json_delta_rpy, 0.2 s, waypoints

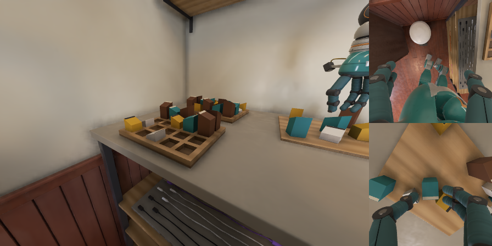R 306 -632 896, 0 0 -100, -29 -96 0, 46, tips 0 -32 146, 12 31 147, -12 31 147. L 299 165 1066, 1 0 -100, 32 -95 0, 126, tips 0 75 145, 12 -74 147, -12 -74 147. Base. Head -26 20. Camera 183 -41 977, 85 -41 -34, -44 -90 0

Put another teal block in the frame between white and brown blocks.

{"right": {"position": {"x": -0.1, "y": 2.2, "z": -19.0}, "rotation": {"roll": -0.2, "pitch": 0.1, "yaw": -0.5}, "thumb": {"thumb_x": 0.0, "thumb_y": 0.6, "thumb_z": 0.0}, "index": {"index_x": 0.0, "index_y": 0.1, "index_z": 0.0}, "middle": {"middle_x": 0.0, "middle_y": -0.4, "middle_z": -0.1}}, "left": {"position": {"x": -0.1, "y": -0.3, "z": -0.2}}}
